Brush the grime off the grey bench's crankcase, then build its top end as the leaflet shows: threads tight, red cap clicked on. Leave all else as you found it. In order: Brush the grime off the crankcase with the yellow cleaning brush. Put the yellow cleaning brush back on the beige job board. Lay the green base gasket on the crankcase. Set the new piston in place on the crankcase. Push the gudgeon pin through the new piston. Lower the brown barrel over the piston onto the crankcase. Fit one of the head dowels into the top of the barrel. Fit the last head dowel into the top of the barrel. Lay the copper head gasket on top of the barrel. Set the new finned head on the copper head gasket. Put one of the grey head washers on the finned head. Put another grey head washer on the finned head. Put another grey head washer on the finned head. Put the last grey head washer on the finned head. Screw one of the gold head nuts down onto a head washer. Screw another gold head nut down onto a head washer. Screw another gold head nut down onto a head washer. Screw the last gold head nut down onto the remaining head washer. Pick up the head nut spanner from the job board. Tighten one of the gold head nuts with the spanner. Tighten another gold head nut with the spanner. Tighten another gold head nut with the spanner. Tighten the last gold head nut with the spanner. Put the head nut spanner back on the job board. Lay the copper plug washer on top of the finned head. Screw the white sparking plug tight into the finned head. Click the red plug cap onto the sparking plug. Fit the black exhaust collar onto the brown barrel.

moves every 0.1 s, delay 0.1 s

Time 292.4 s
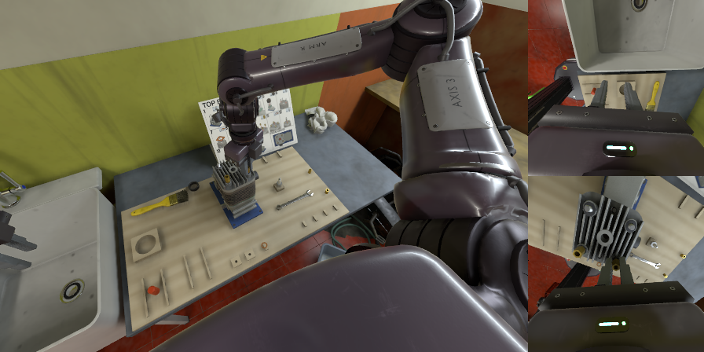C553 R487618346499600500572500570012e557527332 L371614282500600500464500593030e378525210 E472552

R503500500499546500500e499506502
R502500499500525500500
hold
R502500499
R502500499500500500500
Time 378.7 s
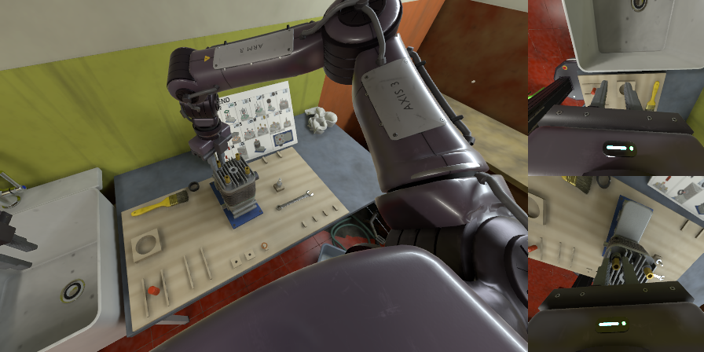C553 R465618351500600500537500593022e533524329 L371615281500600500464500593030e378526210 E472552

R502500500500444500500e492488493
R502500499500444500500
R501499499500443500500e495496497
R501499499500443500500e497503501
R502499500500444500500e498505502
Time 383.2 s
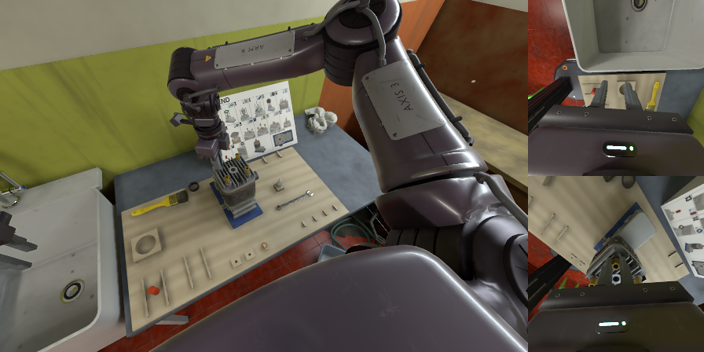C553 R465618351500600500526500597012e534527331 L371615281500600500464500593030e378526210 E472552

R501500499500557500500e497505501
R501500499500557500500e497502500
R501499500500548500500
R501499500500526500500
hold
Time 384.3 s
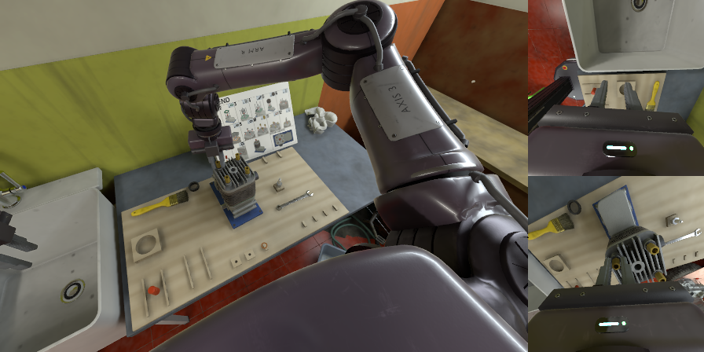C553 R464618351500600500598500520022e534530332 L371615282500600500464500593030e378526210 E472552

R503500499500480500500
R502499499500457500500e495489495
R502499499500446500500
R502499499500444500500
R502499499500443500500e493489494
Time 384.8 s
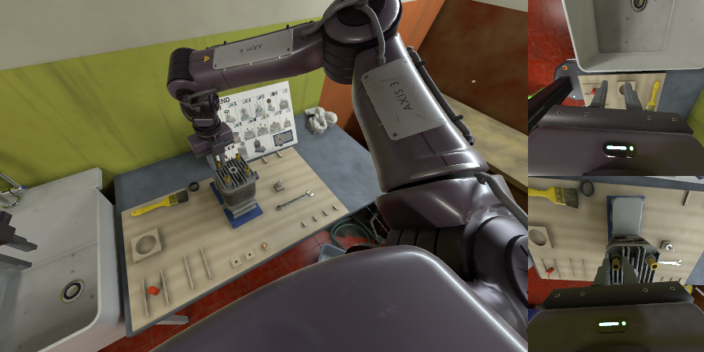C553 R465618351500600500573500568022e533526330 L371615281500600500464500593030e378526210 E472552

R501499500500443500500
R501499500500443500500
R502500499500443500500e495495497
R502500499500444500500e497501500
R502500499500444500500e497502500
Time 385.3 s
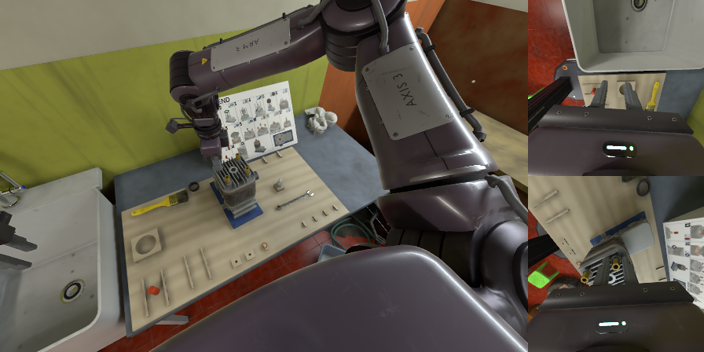C553 R465618351500600500463500593022e532520328 L371615282500600500464500593030e378526210 E472552

R502499499500443500500e497501499
R501499499500443500500e497502500
R501499499500443500500e497503501
R502499500500443500500e497501500
R502500500500444500500e497502500
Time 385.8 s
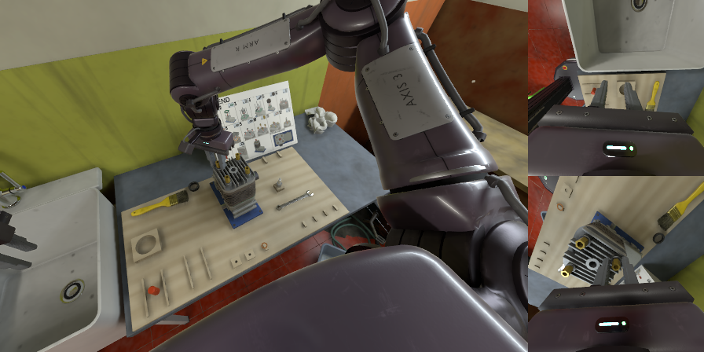C553 R464618351500600500402500521022e531520327 L371615282500600500464500593030e378526210 E472552

R501500499500444500500e498503501
R502499499500443500500
R502499499500443500500e497500499
R501499499500443500500e498504501
R502500500499443500500e497502500
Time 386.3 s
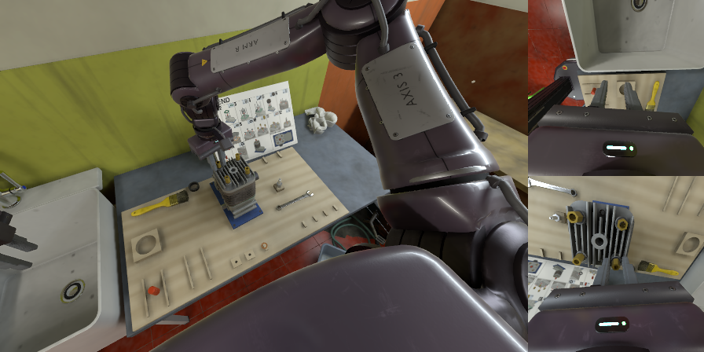C553 R465618351500600500436500423022e531520327 L371615282500600500464500593030e378526210 E472552

R502499500499443500500e497502500
R502499500500444500500e498503501
R502500499500444501500e498501500
R501500499500445501478e497501500
R501499499500462500500
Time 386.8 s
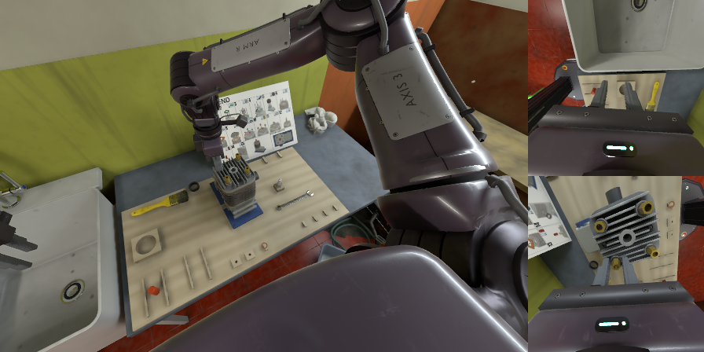C553 R465618351500600500548500412022e532520327 L371615282500600500464500593030e378526210 E472552

R502499499500485500500
hold
hold
hold
R502499499500502500500
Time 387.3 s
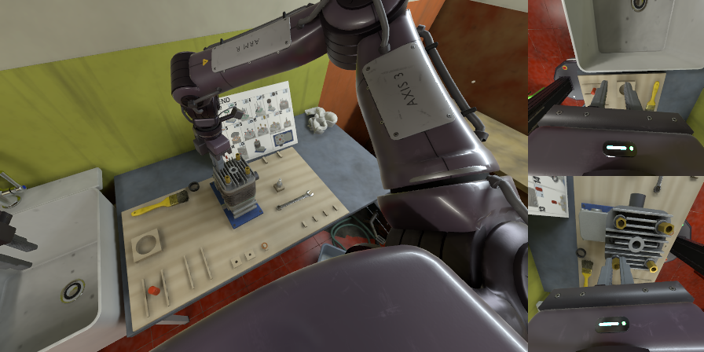C553 R465618351500600500567500426012e532519327 L371615281500600500464500593030e378526210 E472552

R502499499500520500500
R502499499500543500500
R502499499500554500500
R502499499500556500500
R502499499500556500500
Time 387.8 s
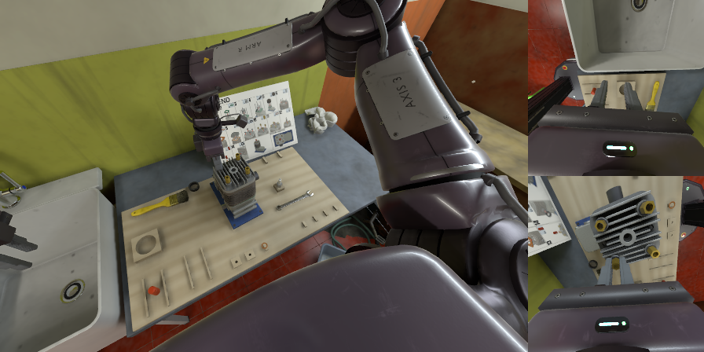C553 R465618351500600500519500402012e533523329 L371615281500600500464500593030e378526210 E472552

R502499499500556500500e498510503
R502499499500557500500e498505501
R502499499500557500500e496500499
R502499498500556500500e496500499
R502499498500556500500e496502500
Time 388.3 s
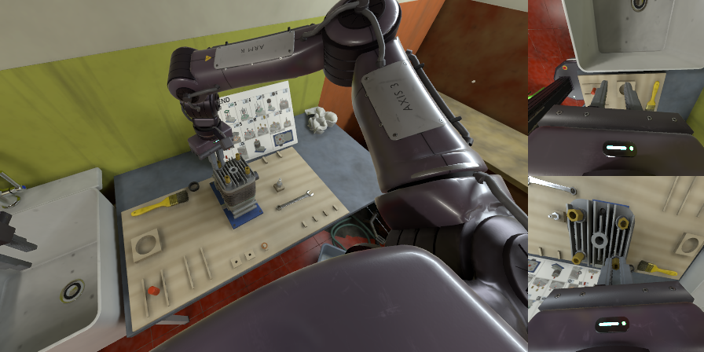C553 R465618351500600500416500446012e534527331 L371615281500600500464500593030e378526209 E472552

R502499498500557500500e496502500
R502499498500557500500e496502500
R502499498500556500500e497502500
R502499498500556500500e496502500
R501499498500557500500e496500499
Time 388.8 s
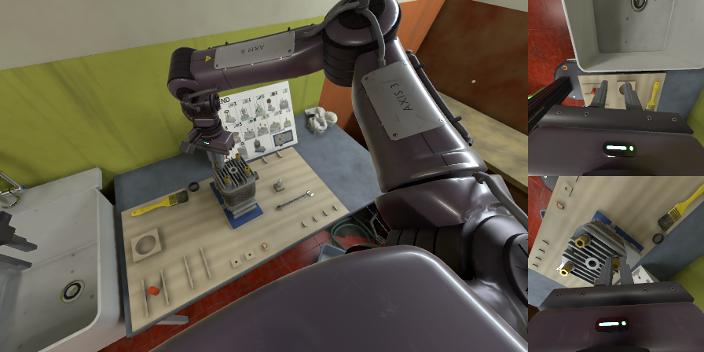C553 R465618351500600500413500550012e534527331 L371615281500600500464500593030e378526209 E472552

R501499498500557500500e496500499
R501499499500556500500e496500499
R501499499500556500500e496500499
R501499499500556500500e497502500
R501499499500557500500e497502500
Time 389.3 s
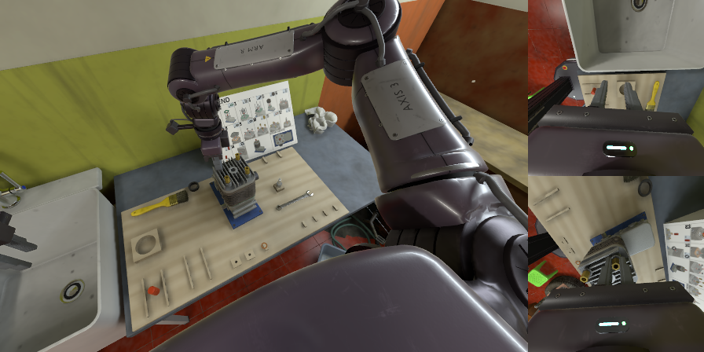C553 R465618351500600500492500600012e534527331 L371615281500600500464500593030e378526210 E472552

R501499499500557500500e497503500
R501499499500557500500e497502500
R501499499500557500500e497504501
R501499499500555500500
R501499500500537500500e498508502
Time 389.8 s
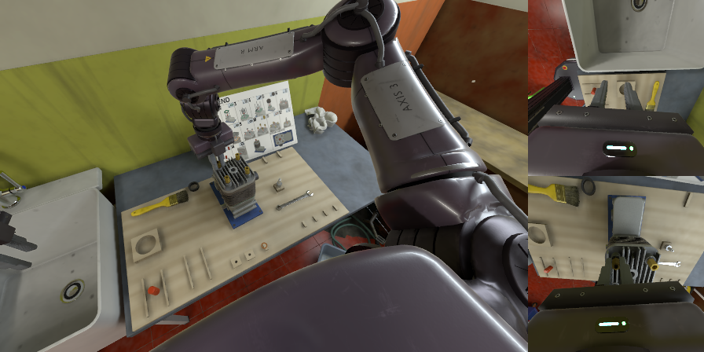C553 R465618351500600500590500543012e534529332 L371615281500600500464500593030e378526210 E472552

R501499500500514500500
hold
hold
R502499500500500500510
R502499500500500500509
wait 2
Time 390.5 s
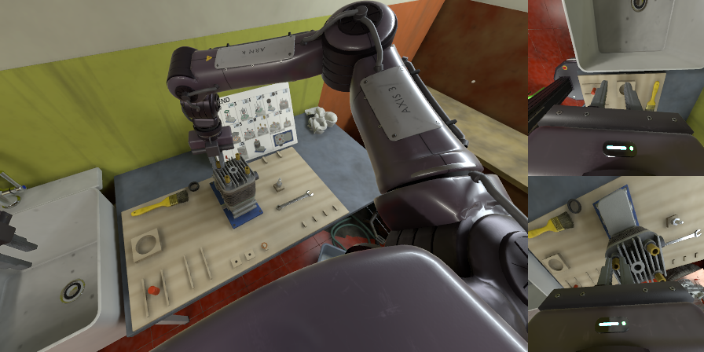C553 R465618351500600500598500521012e534530332 L371615282500600500464500593030e378526210 E472552

hold
hold
R501500498500498500500
R501500498500480500500
R502499499500457500500e495491496
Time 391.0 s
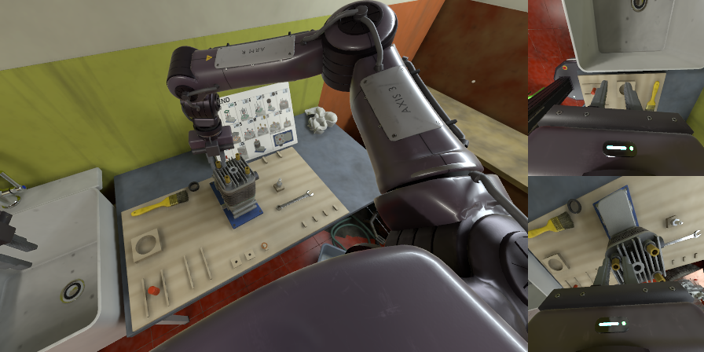C553 R465618351500600500597500523021e534530332 L371615281500600500464500593030e378526210 E472552

R502499500500446500500
R502499499500444500500e494488494
R501500499500443501500
R501499499500443501500e493487493
R502499499500443500500
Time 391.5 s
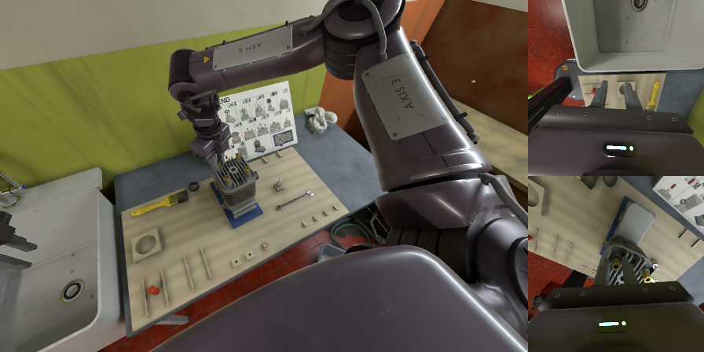C553 R465618351500600500536500593021e533524329 L371615281500600500464500593030e378526210 E472552

R502499499500443500500e494496497
R502500499500444500500e497503501
R502500500500444500500e497503501
R501500500500443500500e496501499
R501499499500443500500e496501499
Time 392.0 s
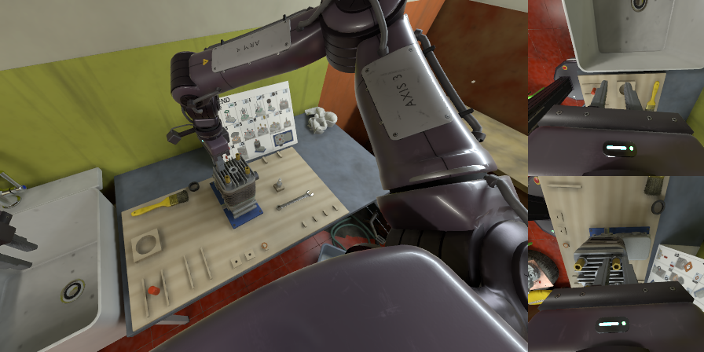C553 R465618351500600500427500568021e531520327 L371615282500600500464500593030e378526210 E472552

R501499499500443500500e497500499
R502499499500443501500e498500500
R502499499500443501500e498503501
R502499500500444500500e497503500
R502500500500444500500e496501499
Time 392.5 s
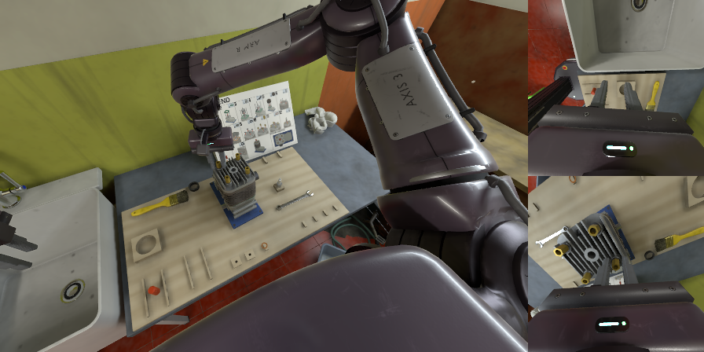C553 R465618351500600500406500466021e531520327 L371615282500600500464500593030e378526210 E472552

R501499499500443500500e497502500
R502499499500443500500e498503501
R502500500500444501500
R502500499500443501500e497500500
R502499499500443500500e497503501
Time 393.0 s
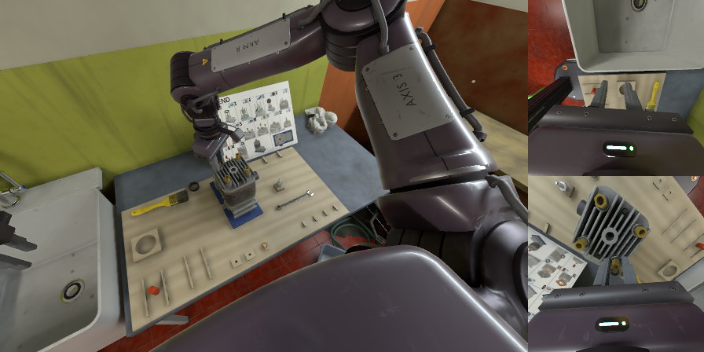C553 R465618351500600500486500401021e532519327 L371615282500600500464500593030e378526210 E472552

R501499500500444500500e496502500
R501500500500445500479e496503500
R502499500500462500500
R502499499
R502499499500498500500
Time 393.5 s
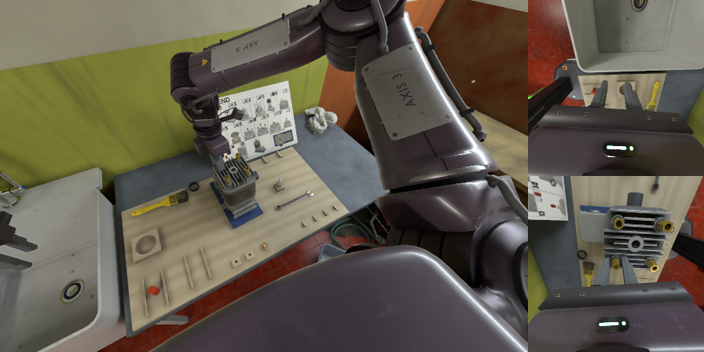C553 R465618351500600500568500426021e531519327 L371615281500600500464500593030e378526210 E472552

hold
hold
R502500499500502500500
R502500499500520500500
R502500499500543500500
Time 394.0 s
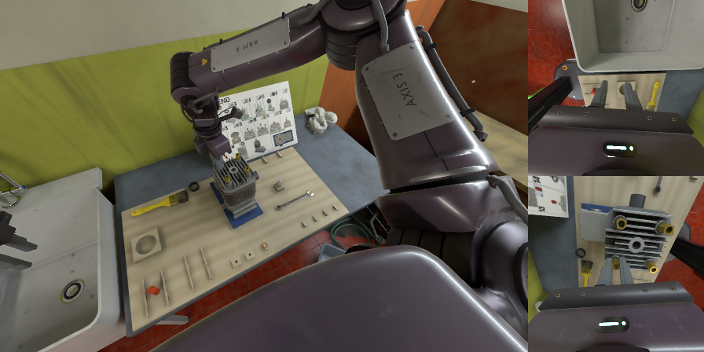C553 R465618351500600500567500426012e531520327 L371615282500600500464500593030e378526210 E472552

R502500499500555500500
R502500499500558500500
R502500499500558500500
R502500499500558500500e498509503
R502500499500558500500e497502500
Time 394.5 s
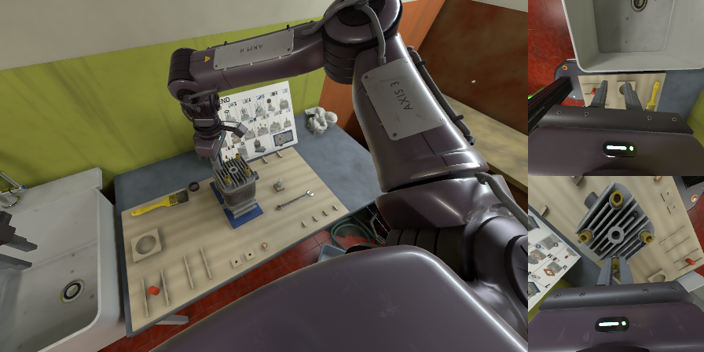C553 R465618351500600500465500406012e534527331 L371615281500600500464500593030e378526210 E472552

R502500499500558500500e495500499
R502500499500558500500e496502500
R502500499500558500500e496502500
R502500499500558500500e496502500
R502500499500558500500e496503500
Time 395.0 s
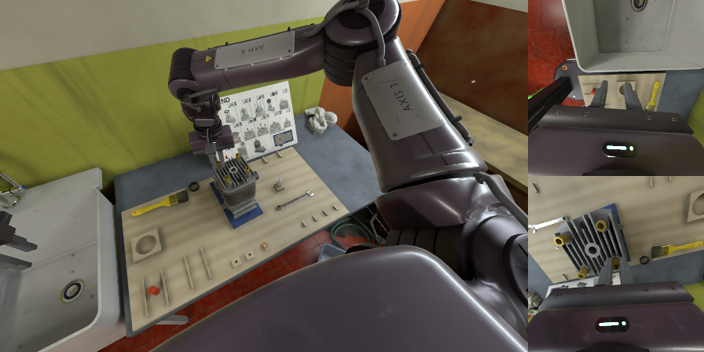C553 R465618351500600500400500491012e534527331 L371615281500600500464500593030e378526210 E472552

R502500499500558500500e496502500
R502500499500558500500e495502500
R502500499500558500500e495502500
R502500499500558500500e495500499
R502500499500558500500e496502500
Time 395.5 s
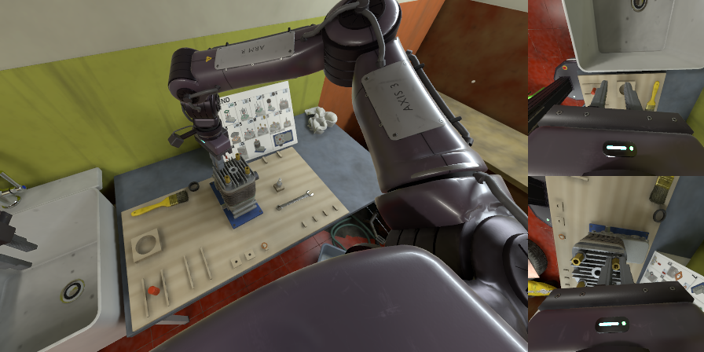C553 R465618351500600500448500585012e534527331 L371615281500600500464500593030e378526210 E472552

R502500499500558500500e496502500
R501500499500559500500e496502500
R501500499500558500500e496503500
R502500499500540500500
R502500499500516500500
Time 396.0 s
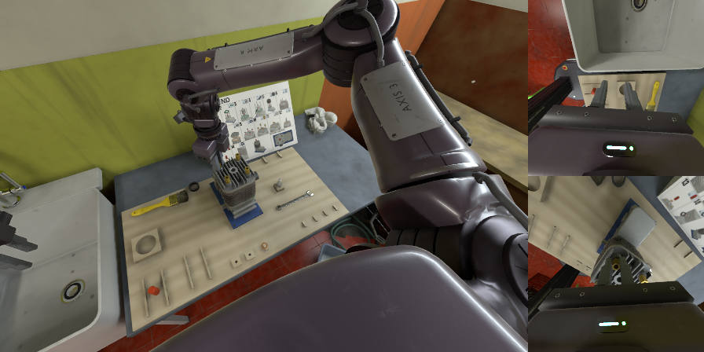C553 R464618351500600500542500591014e533528331 L371615281500600500464500593030e378526210 E472552

hold
hold
R502500499500501501510
hold
hold
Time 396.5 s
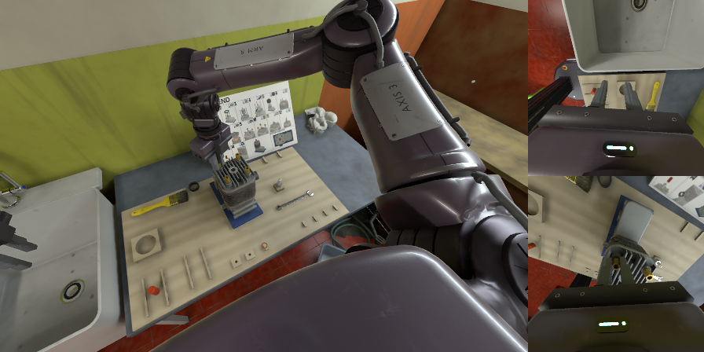C553 R465618351500600500554500584014e534528331 L371615281500600500464500593030e378526210 E472552

R502500499500500500500
hold
hold
R501497499
R501491499
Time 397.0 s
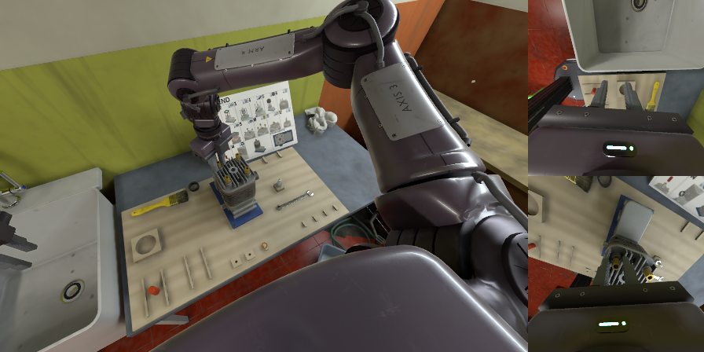C553 R465618351500600500555500584024e534528331 L371615281500600500464500593030e378526210 E472552

R504484500500499500503e499487495
R510476500500498500500e504477492
R521473500500495500500e516478493
R539479501500490500500e533485497
R553489502500485500500e545491498
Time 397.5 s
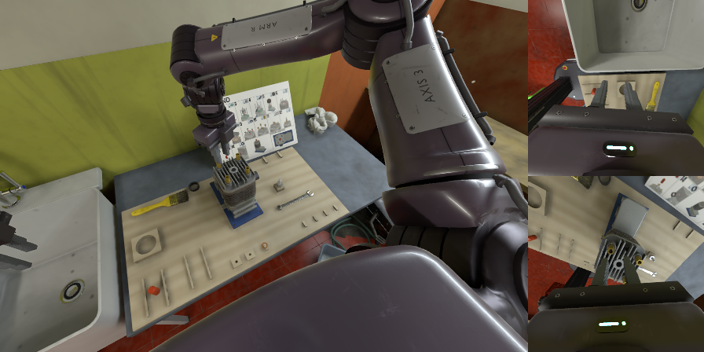C553 R474607352500600500547499588027e544518329 L371615282500600500464500593030e379526210 E472552

R559495503500483500500e549494496
R557504502499482500500
R550520501499481500500
R542535501500482500500
R533545501500483499500
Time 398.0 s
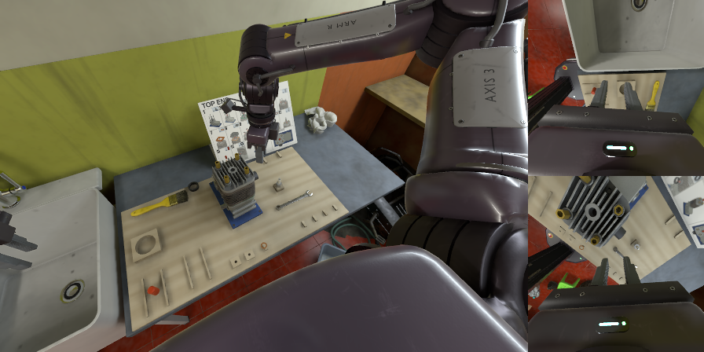C553 R502615353499600500514500599027e568521327 L370615282500600500464500593030e378526210 E472552

R527550500500483499500e515533508
R525551500500484500500e518539507
R526551501501484500500e517538504
R526551500501484500500e514537502
R526551500500484500500e513536500
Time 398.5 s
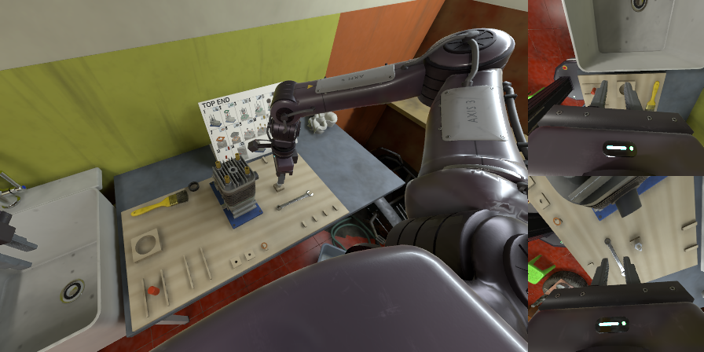C553 R516643353500600500482500598027e578541329 L370615282500600500464500593030e378526210 E472552

R525550501500484501500e511536498
R524548500501485501500e508529498
R521542500501487500500e502519499
R516532500501490500500e499516500
R511521499500493500500e501512499
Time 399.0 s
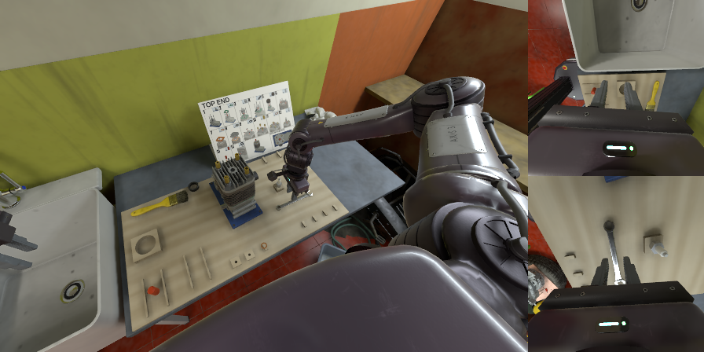C553 R527667354500600500459500591027e582553328 L370615282500600500464500593030e378526210 E472552

R507511499500496500500e499509500
R503504499
hold
hold
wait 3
R499499499
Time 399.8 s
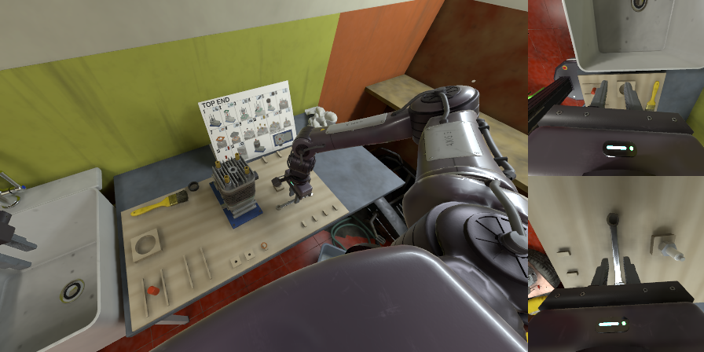C553 R530671354500600500454500589027e583556327 L370614282500600500464500593030e378526210 E472552

hold
hold
hold
R500506499
R500512500500499501500
R500514500
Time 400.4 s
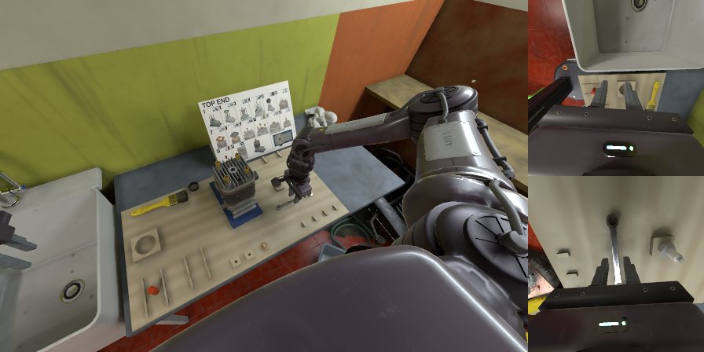C553 R529673354500600500454500589027e582558328 L370614282500600500464500593030e378526210 E472552

R500513500
R501508499
hold
hold
hold
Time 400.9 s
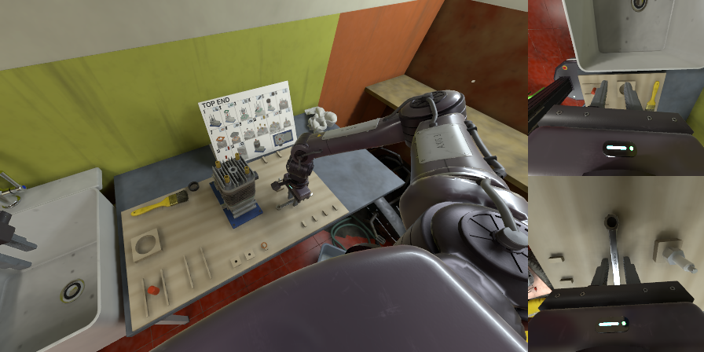C552 R529677355500600500454500589027e580559329 L370614282500600500464500593030e378526210 E472552

R501502499500500500473
hold
hold
hold
hold
hold
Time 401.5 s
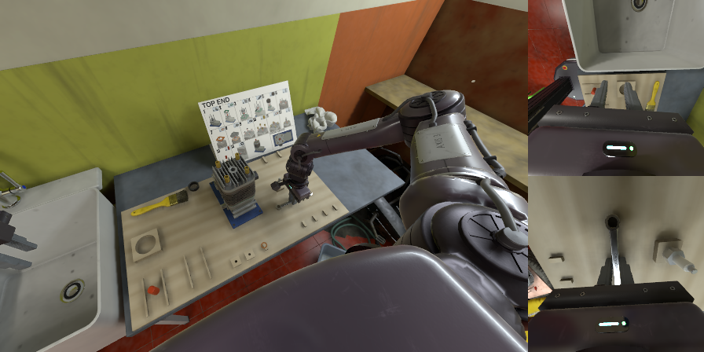C553 R529677355500600500453500589013e580559329 L370614282500600500464500593030e378526210 E472552

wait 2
R501496499
R501489499
R499479500500495501500
R498472500500488501500
R497472500500480501500
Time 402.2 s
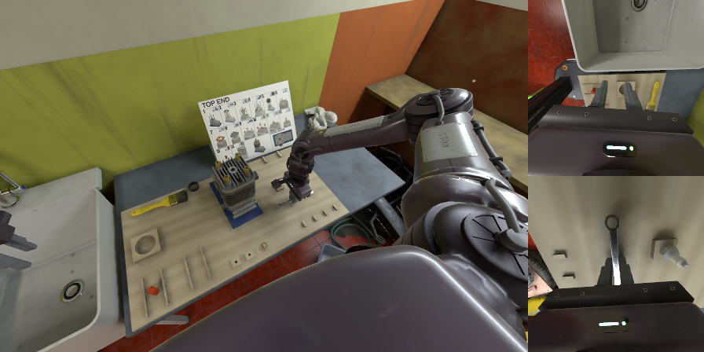C553 R529672354499600500451500587012e582557327 L370614281500600500464500593030e378526210 E472552

R496476500500473501500
R495478500500470501500e499488501
R495478501500470501500e497488501
R495477501500470502500e499489500
R496478500500470502500e499488500
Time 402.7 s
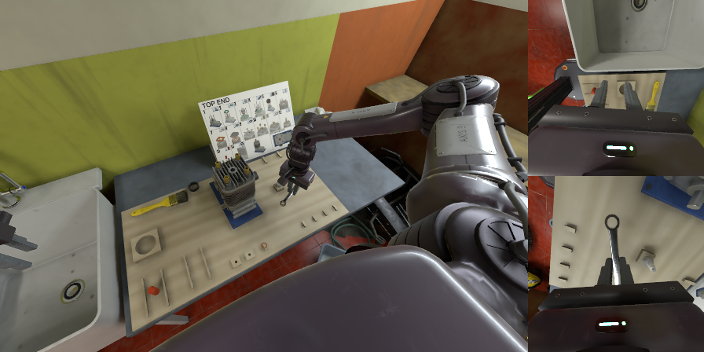C553 R526658355497600499412498548012e585550326 L370615282500600500464500593030e378526210 E472552

R495478500501471502500
R494477501501471502500
R495478501500470502500
R495478501501470502500
R495478500501470502500
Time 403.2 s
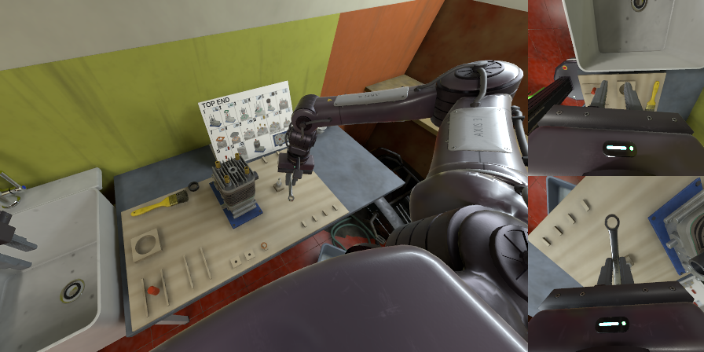C553 R523646356494600497400494492012e586544325 L370615282500600500464500593030e378526210 E472552

R495477500501470503500
R495477501502470503500
R496478501502471503500e496488500
R495478500502471503500
R495478500502470503500
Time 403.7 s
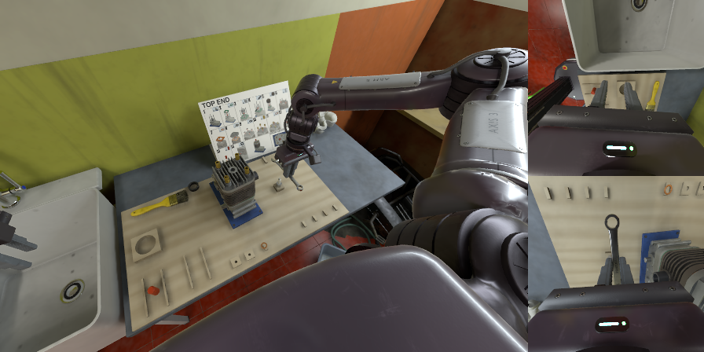C553 R520634357491600496421490439012e587539324 L370615282500600500464500593030e378526210 E472552

R495478500502470502500
R495477501502470503500
R495477501502470503500
R495478500503471503500
R495478500503471503500
